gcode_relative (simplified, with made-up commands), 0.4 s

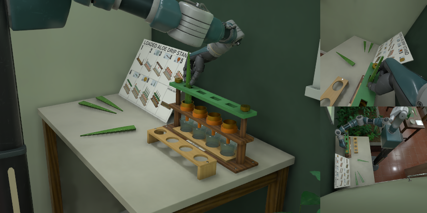R 537 -8 212, -35 0 -94, -8 100 3, 9, tips 14 30 125, 15 65 125, 7 43 70, -10 41 62, -21 40 56. Base. Camera -161 -1105 595, 44 83 -35, 89 -46 1

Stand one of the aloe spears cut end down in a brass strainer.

G91 G1 X-0.3 Y-0.3 Z0.0 A0.0 B0.0 C0.0 S8.0
M100 (thumb) 0.3 -2.8 1.5
M100 (index) -0.3 3.6 0.9
